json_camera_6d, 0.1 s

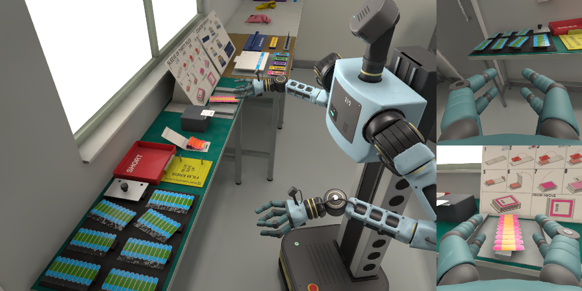R 96 -285 1701, -98 9 17, 8 -60 80, 84, tips 19 -50 131, 19 50 131, -19 50 131, -19 -50 131. L 134 230 1016, -94 29 17, 2 -45 89, 40, tips 19 28 131, 19 -28 131, -19 -28 131, -19 28 131. Base. Camera 1675, -3 -80 -60
{"right": {"position": [0.096, -0.285, 1.701], "rotation": [-0.177, -0.794, -0.581, 0.079, -0.600, 0.796], "gripper": 0.084, "thumb": [0.019, -0.050, 0.131], "index": [0.019, 0.050, 0.131], "middle": [-0.019, 0.050, 0.131], "ring": [-0.019, -0.050, 0.131]}, "left": {"position": [0.134, 0.230, 1.016], "rotation": [-0.332, -0.844, -0.420, 0.023, -0.453, 0.891], "gripper": 0.040, "thumb": [0.019, 0.028, 0.131], "index": [0.019, -0.028, 0.131], "middle": [-0.019, -0.028, 0.131], "ring": [-0.019, 0.028, 0.131]}, "base": [0.000, 0.000, 0.000]}

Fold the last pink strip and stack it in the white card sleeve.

{"right": {"position": [0.083, -0.296, 1.692], "rotation": [-0.357, -0.763, -0.539, 0.080, -0.600, 0.796], "gripper": 0.084, "thumb": [0.019, -0.050, 0.131], "index": [0.019, 0.050, 0.131], "middle": [-0.019, 0.049, 0.132], "ring": [-0.019, -0.050, 0.131]}, "left": {"position": [0.134, 0.230, 1.016], "rotation": [-0.332, -0.844, -0.421, 0.023, -0.453, 0.891], "gripper": 0.040, "thumb": [0.019, 0.029, 0.131], "index": [0.019, -0.028, 0.131], "middle": [-0.019, -0.028, 0.131], "ring": [-0.019, 0.028, 0.131]}, "base": [0.000, 0.000, 0.000]}
